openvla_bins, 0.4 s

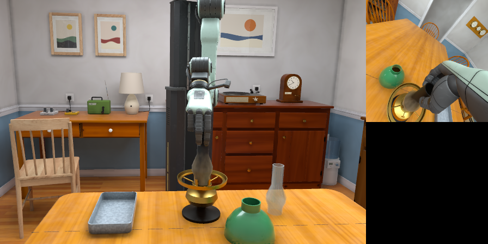R 66 54 971, -1 98 18, -11 18 -98, 28, tips 20 33 148, 30 80 150, 7 80 150, -14 49 74. Camera 1246, 2 -98 -18

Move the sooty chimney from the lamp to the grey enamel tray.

126 98 122 128 128 128 30 127 122 131 129 130 129 128 130 129 128 129 125
